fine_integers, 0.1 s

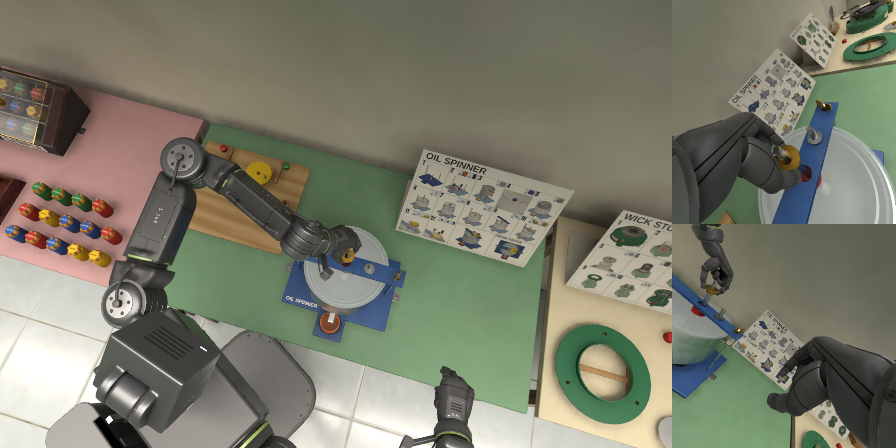R 422 -331 1148, 29 17 -94, 81 47 34, 15, tips 12 20 104, 13 59 106, 5 37 62, -8 34 55, -18 33 50. L 487 4 1083, -3 -18 -98, -98 17 0, 15, tips 13 -19 104, 13 -57 105, 5 -38 53, -9 -36 47, -18 -35 43. Base. Camera 241 -163 2055, 27 24 -93, 72 -69 3
42249,-33139,114824,14691,25438,4481,1492,1209,2004,10440,1271,5856,10553,529,3654,6219,-819,3420,5500,-1829,3326,4985,48700,429,108265,19255,-22936,1731,1546,1287,-1946,10396,1251,-5715,10480,543,-3790,5269,-854,-3585,4718,-1820,-3507,4310,0,0,0

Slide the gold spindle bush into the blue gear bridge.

42261,-33150,114816,14690,25437,4476,1487,1225,2005,10445,1341,5870,10550,524,3662,6165,-819,3420,5507,-1801,3331,4931,48914,383,108111,19003,-22463,837,29,1409,-3336,10080,1496,-4426,10125,544,-3792,5262,-881,-3525,4675,-1776,-3462,4303,15,3,0
